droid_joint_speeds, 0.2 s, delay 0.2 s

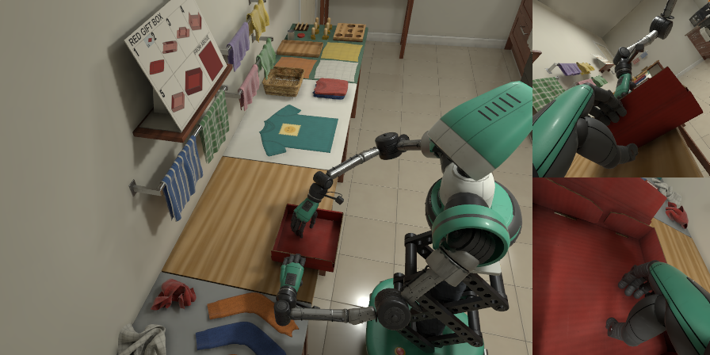R joints 62 31 -70 85 68 -52 -12, 540 -19 17, 1 0 -100, 52 85 0, 47, tips 16 22 123, 21 87 125, 5 82 125, -12 85 122, -27 87 109. L joints 43 30 -14 51 113 -98 -95, 521 214 74, 0 -70 -71, -1 71 -70, 42, tips 15 -17 125, 21 -76 125, 4 -74 125, -12 -76 122, -27 -78 109. Torso joints 256. Base. Camera 359 1027 1303, 23 -70 -68, -96 -26 -6

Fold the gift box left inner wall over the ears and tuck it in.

[0.00, 0.00, 0.00, 0.00, 0.00, 0.00, 0.00, 0.40, 0.000, 0.000, 0.000, 0.000, 0.000, 0.000, 0.000, 0.000, 0.000, 0.000, 0.000, 0.000, 0.000, 0.000, 0.000, -0.06, -0.06, 0.00, 0.18, -0.03, 0.11, 0.11, 0.55, 0.000, 0.000, 0.000, 0.000, 0.000, 0.000, -0.005, -0.006, 0.002, 0.000, 0.000, 0.000, 0.000, 0.000, 0.000, 0.000, 0.000, 0.000, 0.00]
